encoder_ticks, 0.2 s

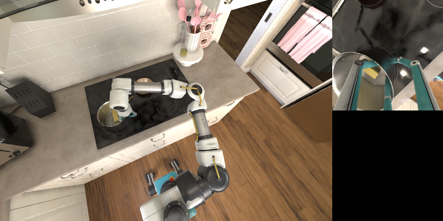R joints 109 21 -81 91 -92 94 69, 580 52 56, 22 7 -97, -97 -1 -22, 0, tips 0 -5 196, 8 6 198, -1 1 195. Torso joints 230. Base. Camera 171 -31 821, 39 -19 -90, -43 -90 0
3284,2283,1124,3078,1004,3118,2835,0,0,-5,196,8,6,198,-1,1,195,230,0,0,2048

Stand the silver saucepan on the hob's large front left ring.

3284,2286,1127,3084,1003,3115,2838,32,0,13,186,-25,-14,179,23,-11,180,231,0,0,2048
